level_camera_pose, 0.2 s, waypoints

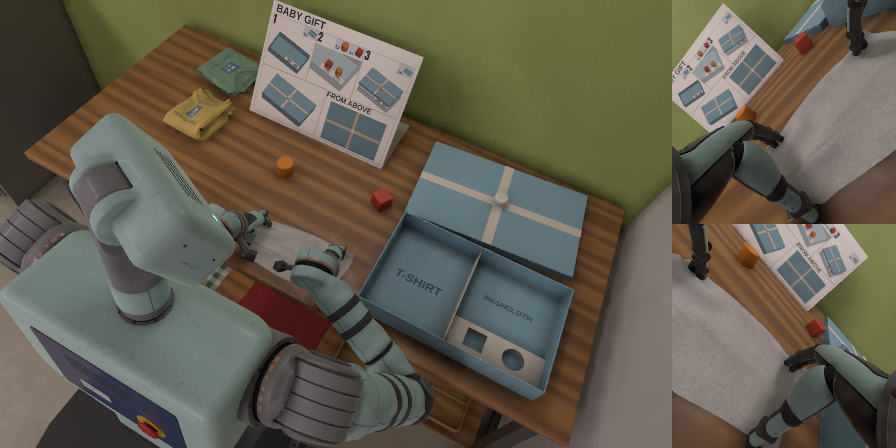R 46 981 520, 1 100 1, 47 -1 88, 81, tips 13 -11 103, 18 89 104, 4 90 105. L -123 981 601, 1 100 1, -47 1 -88, 81, tips 13 11 103, 18 -89 104, 3 -90 105. Base. Camera 994, 5 83 55, 100 -7 0
R512745380501600501547499588081t500500500i500500500m500500500 L469745400501600501453501412081t500500500i500500500m500500500 B500500500

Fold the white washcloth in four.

R512745380500600500547500588081t500504501i500496500m500496500 L469746400500600500453500412081t501500500m501501500
